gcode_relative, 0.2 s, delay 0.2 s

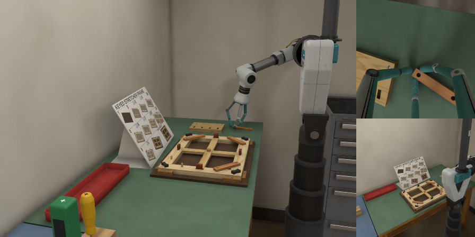R 366 -426 13, 25 -7 -97, -93 26 -26, 21, tips 0 -16 198, 17 8 198, -15 8 198. Base. Camera 163 1333 556, 28 -92 -27, -96 -28 -2

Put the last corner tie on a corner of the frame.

G91 G1 X1.1 Y-0.7 Z11.4 A0.0 B0.0 C0.0 S7.0
